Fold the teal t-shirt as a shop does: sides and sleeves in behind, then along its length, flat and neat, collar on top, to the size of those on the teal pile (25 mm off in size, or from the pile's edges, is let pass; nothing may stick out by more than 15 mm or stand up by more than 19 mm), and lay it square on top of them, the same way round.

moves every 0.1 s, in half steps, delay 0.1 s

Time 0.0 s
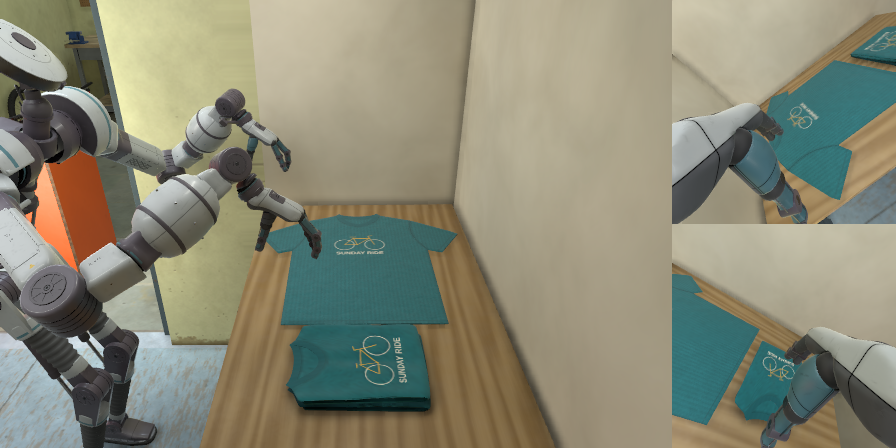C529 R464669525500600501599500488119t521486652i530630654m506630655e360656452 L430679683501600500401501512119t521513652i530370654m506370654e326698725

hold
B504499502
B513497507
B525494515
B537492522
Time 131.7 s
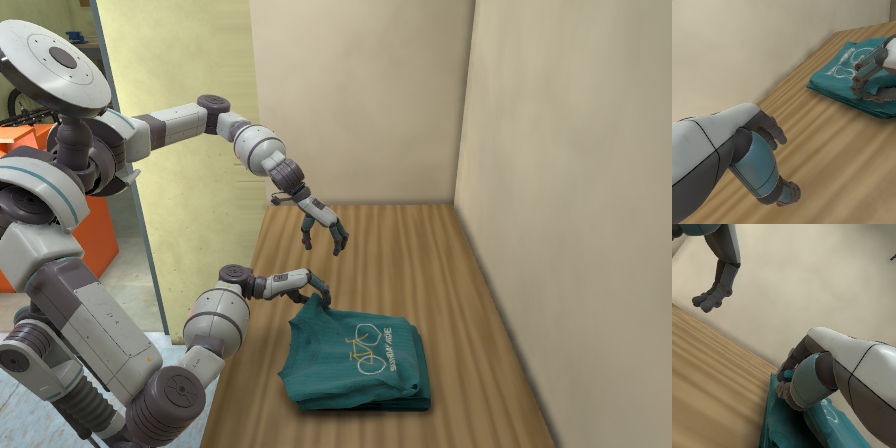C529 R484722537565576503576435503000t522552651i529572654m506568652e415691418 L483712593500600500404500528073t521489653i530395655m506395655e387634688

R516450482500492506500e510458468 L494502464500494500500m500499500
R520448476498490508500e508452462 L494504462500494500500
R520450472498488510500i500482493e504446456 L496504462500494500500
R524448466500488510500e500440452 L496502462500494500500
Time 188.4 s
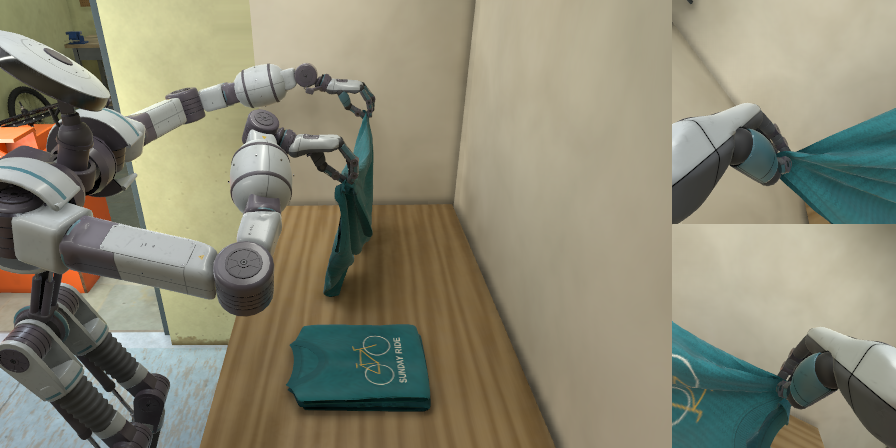C529 R501636562550586496586450494000t522553651i529573654m506572654e451643457 L521634704551586497414551504000t524446650i530426654m506429653e362628698

R516444498500500494500e505468504 L516444498500500494500
R516444498500500494500e503466503 L516444498500500494500
R514450497500500494500e504470501 L514452497500500496500
R512454496500500494500 L513454499500500494500
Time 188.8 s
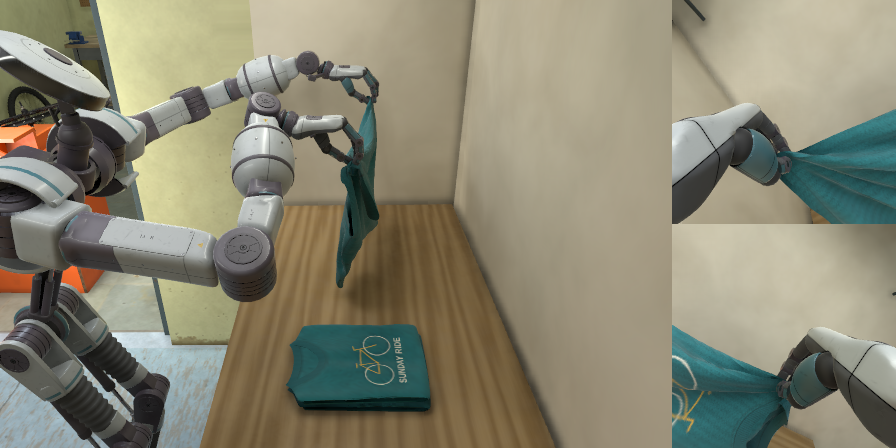C529 R505623561554584496584446494000t522553651i529573654m506572654e452636458 L525622703554584497416554504000t524446650i530426654m506429653e367626697

R512458498500500496500 L514458497
R512460498500500496500 L512460498500500496500
R510468497500500496500 L509468499
R504484500 L504484500
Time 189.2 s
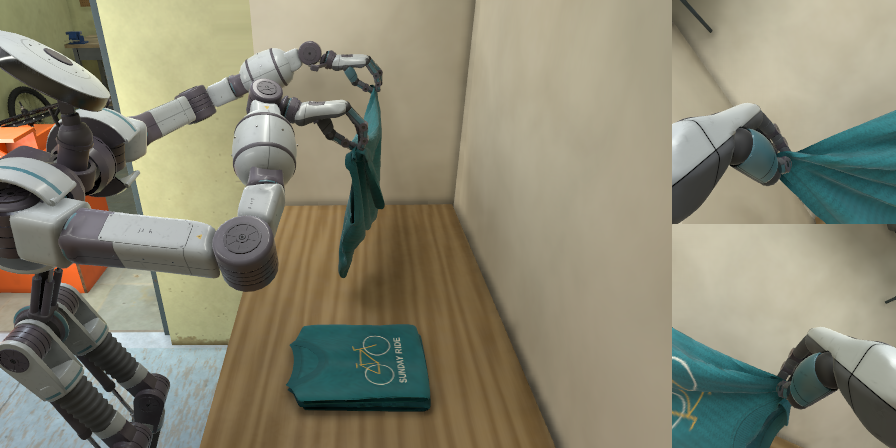C529 R508614561556582496582443494000t522553651i529573654m506572654e452632458 L527613703557582497418557504000t524446650i530426654m506429653e371626695

L503494499501500498500
hold
hold
hold
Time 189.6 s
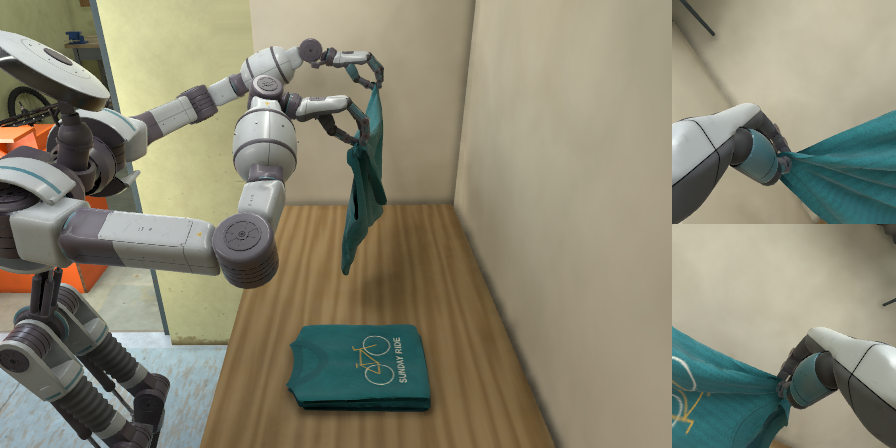C529 R508613561557582496582443494000t522553651i529573654m506572654e452632459 L528612703557582497418557504000t524446650i530426654m506429653e372626695

hold
L498498499
hold
hold
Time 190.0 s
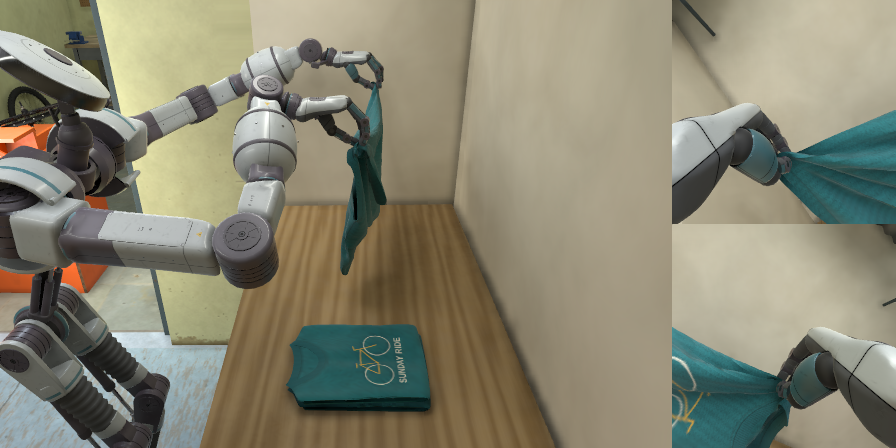C529 R508613561557582496582443494000t522553651i529573654m506572654e452632459 L528612703557582497418557504000t524446650i530426654m506429653e371626695

hold
hold
hold
hold
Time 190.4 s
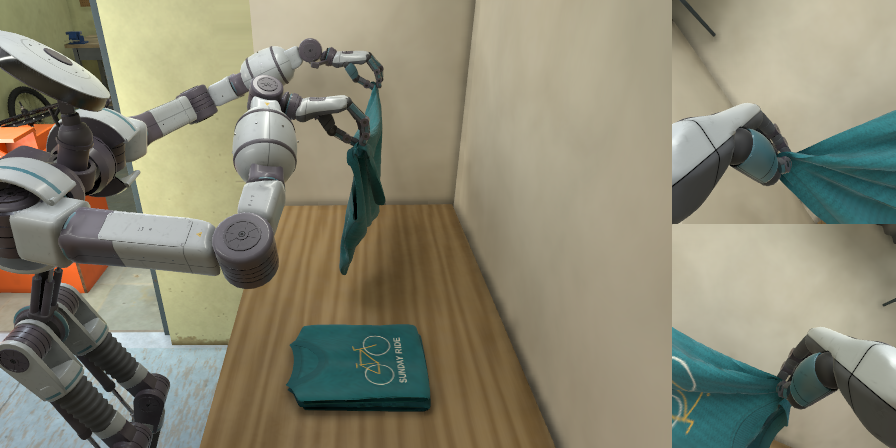C529 R508613561557582496582443494000t522553651i529573654m506572654e452632459 L528612703557582497418557504000t524446650i530426654m506429653e371626695

hold
hold
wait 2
R473502502e501496498 L473500502
R448504507501498498500e499478493 L445502504500498500500
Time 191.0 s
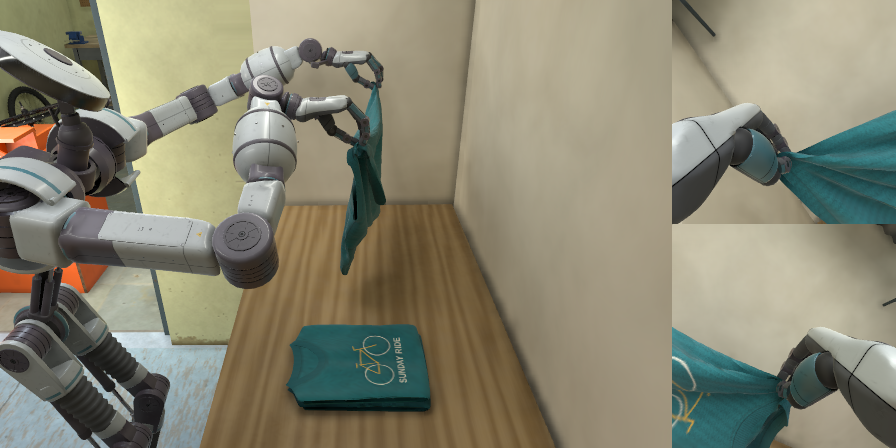C529 R506614561557582496582443494000t522553651i529573654m506572654e452631458 L526612703557582497418557505000t524446650i530426654m506429653e369626696

R436506509499496497500e498468488 L428502508
R440510510e500480494 L424502506
R457526506500498500500e501506498 L431514505
R478532506500496500500 L444518505499500502500
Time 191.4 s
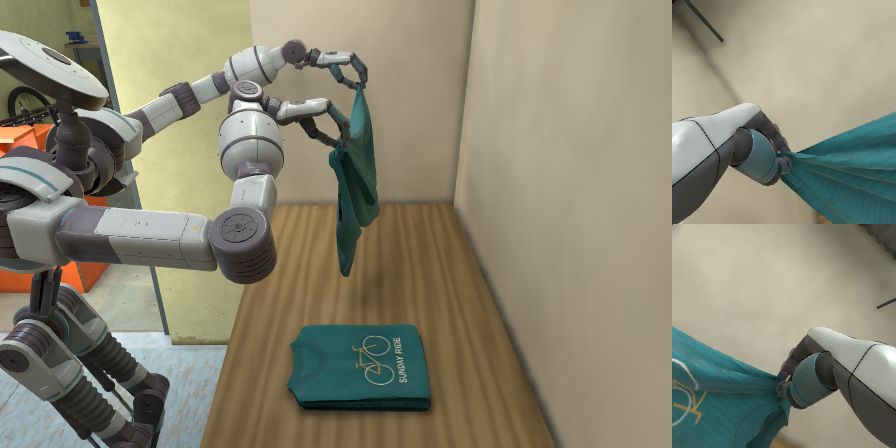C529 R494616563559581498581441496000t522553651i529573654m506572654e452628457 L510613704558582498419558504000t524446650i530426654m506429653e352624700

R502548501499494502500 L455522504
R516564498500494504500 L467530502499498502500
R527564498500494506500e493538480 L480544501499496504500
R535560499500496506500e494530483 L494556500498496506500
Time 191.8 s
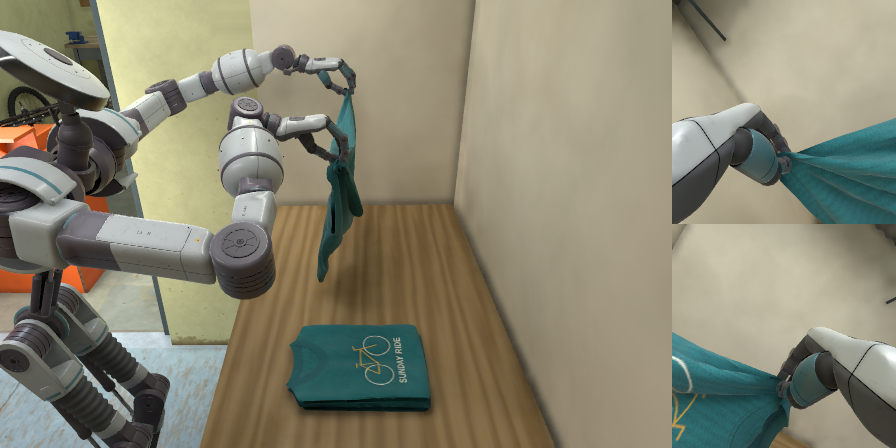C529 R496629563557582500582443500000t522553651i529573654m506572654e451636453 L503620704557582499418557502000t524446650i530426654m506429653e342621701

R546556499500496506500e493530484 L503570499500496506500
R556560501499496508500e492532488 L509580499501496509500
R566554501501498509500e493524491 L520578497501498509500
R572554499501498507500e494524493 L535574494500500506500
